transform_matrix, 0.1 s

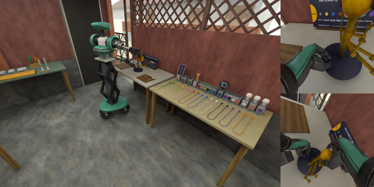R 477 -254 1010, -2 1 -100, 85 53 -1, 25, tips 11 20 124, 17 75 126, 6 45 63, -10 43 56, -22 42 51. L 453 -198 840, 13 -52 -85, -97 -26 0, 6, tips 15 -36 124, 24 -57 125, 6 -58 125, -10 -41 66, -22 -39 60. Base. Camera -1255 -1617 1659, 68 51 -53, 60 -80 -1
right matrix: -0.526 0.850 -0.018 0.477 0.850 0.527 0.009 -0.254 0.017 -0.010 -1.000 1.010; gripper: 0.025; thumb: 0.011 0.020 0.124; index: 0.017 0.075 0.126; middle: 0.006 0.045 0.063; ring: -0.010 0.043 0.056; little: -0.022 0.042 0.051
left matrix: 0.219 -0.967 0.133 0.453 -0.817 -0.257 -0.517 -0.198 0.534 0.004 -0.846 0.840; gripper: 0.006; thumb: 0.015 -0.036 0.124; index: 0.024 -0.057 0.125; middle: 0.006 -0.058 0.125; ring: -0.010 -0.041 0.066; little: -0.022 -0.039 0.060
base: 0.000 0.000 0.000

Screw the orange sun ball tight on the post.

right matrix: -0.451 0.892 -0.022 0.478 0.892 0.451 0.012 -0.254 0.020 -0.014 -1.000 1.009; gripper: 0.010; thumb: 0.025 0.046 0.117; index: 0.018 0.048 0.118; middle: 0.006 0.044 0.063; ring: -0.011 0.043 0.056
left matrix: 0.229 -0.965 0.124 0.453 -0.819 -0.260 -0.511 -0.196 0.526 0.015 -0.851 0.828; gripper: 0.015; thumb: 0.015 -0.036 0.125; index: 0.024 -0.057 0.126; middle: 0.007 -0.074 0.131; little: -0.021 -0.039 0.060
